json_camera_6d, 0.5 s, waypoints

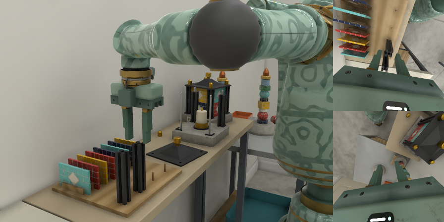R 361 -224 1300, -1 97 25, -100 1 -7, 34. L -65 56 709, 1 97 25, 86 12 -49, 38. Base. Camera 379, 0 -97 -25
{"right": {"position": [0.361, -0.224, 1.300], "rotation": [0.075, 0.250, -0.965, -0.997, 0.013, -0.075], "gripper": 0.034}, "left": {"position": [-0.065, 0.056, 0.709], "rotation": [0.505, -0.221, 0.834, 0.863, 0.123, -0.490], "gripper": 0.038}, "base": [0.000, 0.000, 0.000]}

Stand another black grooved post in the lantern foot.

{"right": {"position": [0.361, -0.224, 1.300], "rotation": [0.075, 0.250, -0.965, -0.997, 0.013, -0.075], "gripper": 0.034}, "left": {"position": [-0.064, 0.090, 0.717], "rotation": [0.499, -0.222, 0.838, 0.867, 0.122, -0.484], "gripper": 0.038}, "base": [0.000, 0.000, 0.000]}
